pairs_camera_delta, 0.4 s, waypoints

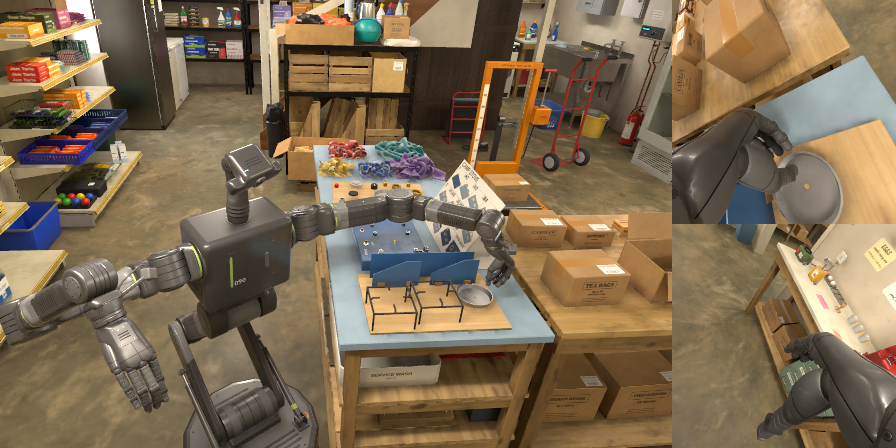R -369 305 901, -3 87 49, 75 35 -57, 96, tips 15 -12 123, 21 106 124, 4 106 125, -13 107 122, -28 104 102. L 509 188 1503, -28 87 40, -90 -10 -41, 19, tips 15 -30 124, 21 -64 126, 4 -65 125, -12 -64 122, -28 -67 109. Base. Camera 962, 3 -87 -49

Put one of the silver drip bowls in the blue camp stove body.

R: position x=+0 y=+0 z=+0 rotation rx=-0.1 ry=+0.0 rz=-0.1 | L: position x=+0 y=+12 z=+7 rotation rx=+0.0 ry=-0.7 rz=-0.2 grip=+1 thumb thumb_x=+0 thumb_y=+0 thumb_z=+0 index index_x=+0 index_y=+0 index_z=+0 middle middle_x=+0 middle_y=+0 middle_z=+0 ring ring_x=+0 ring_y=-1 ring_z=+0 little little_x=+0 little_y=+0 little_z=+0 | base forward=+0 left=+0 turn_left=+0.0
